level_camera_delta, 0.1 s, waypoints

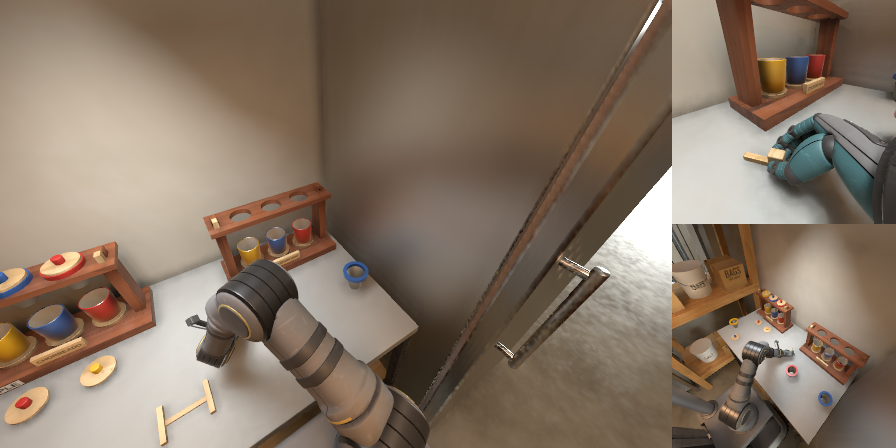R -321 692 442, -58 71 40, 56 0 83, 10, tips 13 27 104, 20 49 105, 5 50 105. Base. Camera 710, 0 62 78, 100 0 0

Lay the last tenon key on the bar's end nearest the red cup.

R530440520500500500490t501510497i499494498m500495498 B500499500
